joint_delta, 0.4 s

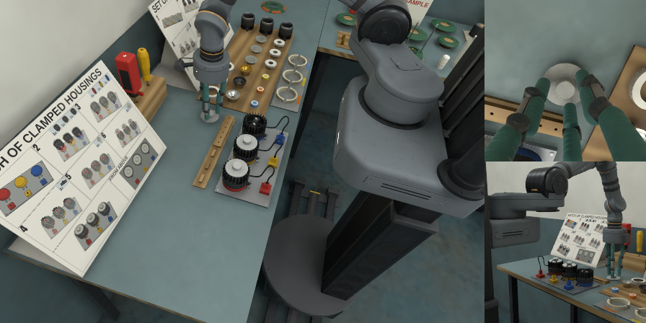R joints 63 -68 57 100 -7 27 119, 515 -105 831, 0 0 -100, 86 -51 0, 36. Torso joints 823. Base. Camera 275 607 1521, 10 -62 -78, -96 -27 10

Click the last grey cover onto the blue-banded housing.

R498502514495503491502477 B500500500
